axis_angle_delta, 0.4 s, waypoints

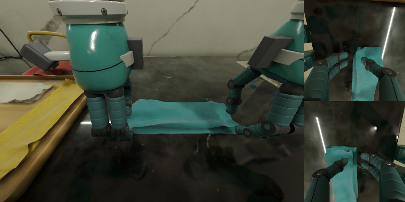R 314 -169 900, 0 -1 -100, -100 0 0, 30, tips 0 -24 146, 12 23 146, -12 23 146. L 311 52 899, -1 -1 -100, 100 0 -1, 30, tips 0 25 146, 12 -23 146, -12 -23 146. Base. Head 0 42. Camera 192 0 1053, 74 0 -67, 0 -100 0

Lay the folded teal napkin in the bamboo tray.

right position: 0.0 -0.1 0.6; rotation: 0.08 1.00 -0.06 0.7; gripper: 3.0; thumb: 0.0 -0.1 0.0; index: 0.0 0.0 0.0; middle: 0.0 0.0 0.0
left position: 0.1 0.0 0.6; rotation: 0.19 0.98 0.03 0.5; gripper: 3.1; index: 0.0 0.0 0.0; middle: 0.0 0.0 0.0
base: 0.0 0.0 0.0
